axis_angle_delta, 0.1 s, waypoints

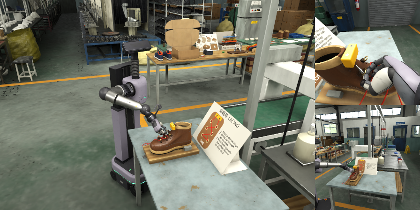R 599 -244 146, 42 63 -66, 68 -70 -23, 0, tips 14 33 90, 16 45 91, 5 36 57, -8 35 51. Base. Camera 1423 -1220 968, -61 66 -44, 74 68 -1

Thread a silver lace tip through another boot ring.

position: 0.1 0.0 0.0; rotation: -0.06 -0.55 0.83 0.4; thumb: 0.1 0.0 0.0; index: 0.0 -0.1 -0.1; middle: 0.0 0.0 0.0; ring: 0.0 0.0 0.0
base: 0.0 0.0 0.0
